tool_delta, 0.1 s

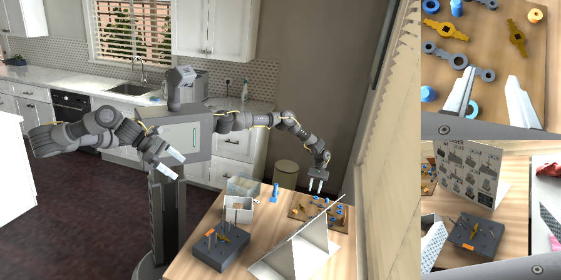R -93 526 900, 81 58 -11, -13 0 -99, 110. L 625 936 1395, -28 73 -62, -91 0 41, 37. Base. Camera 1016, 2 42 91, 100 -4 0

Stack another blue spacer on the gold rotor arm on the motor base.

R499501500 L494494496503499498500
